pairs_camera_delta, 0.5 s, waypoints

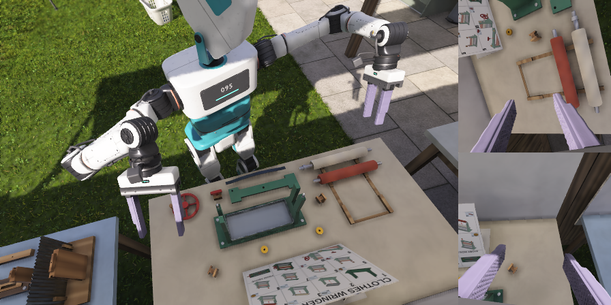R -172 199 565, 9 94 32, -100 7 6, 89. L 506 -125 779, 13 84 52, -5 -52 85, 58. Base. Camera 1017, -9 -54 -84

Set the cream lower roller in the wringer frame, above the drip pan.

R: position x=-1 y=-1 z=+0 rotation rx=-0.1 ry=+0.1 rz=-0.1 | L: position x=-1 y=+1 z=-1 rotation rx=+0.1 ry=+0.0 rz=-0.1 | base forward=+6 left=+1 turn_left=+7.8
